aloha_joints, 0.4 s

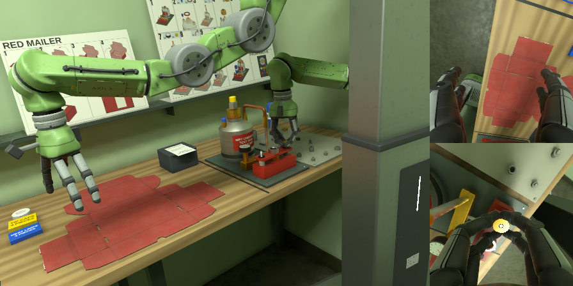R joints -61 -22 41 87 131 133 -29, 237 93 91, -1 0 -100, -75 -66 0, 0, tips 18 -9 146, 18 5 147, -18 9 147, -18 -7 147. L joints 91 34 25 43 135 127 -112, 73 763 179, 0 0 -100, 92 40 0, 126, tips 18 74 147, 18 -74 147, -18 -74 147, -18 74 147. Torso joints 823. Base. Camera -633 701 458, 88 -35 -31, -41 -91 -12
[1.585, 0.601, 0.428, 0.743, 2.357, 2.214, -1.962, 1.00, 0.018, 0.074, 0.147, 0.018, -0.074, 0.147, -0.018, -0.074, 0.147, -0.018, 0.074, 0.147, -1.071, -0.383, 0.708, 1.510, 2.289, 2.325, -0.503, 0.00, 0.018, -0.009, 0.146, 0.018, 0.005, 0.147, -0.018, 0.009, 0.147, -0.018, -0.007, 0.147, 0.823, 0.000, 0.000, 0.000]

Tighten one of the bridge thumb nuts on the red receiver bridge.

[1.585, 0.599, 0.430, 0.744, 2.356, 2.216, -1.964, 1.00, 0.018, 0.074, 0.147, 0.018, -0.074, 0.147, -0.018, -0.074, 0.147, -0.018, 0.074, 0.147, -1.074, -0.316, 0.576, 1.604, 2.249, 2.376, 0.383, 0.00, 0.018, 0.002, 0.142, 0.018, -0.009, 0.139, -0.018, -0.006, 0.139, -0.018, 0.007, 0.139, 0.823, 0.000, 0.000, 0.000]
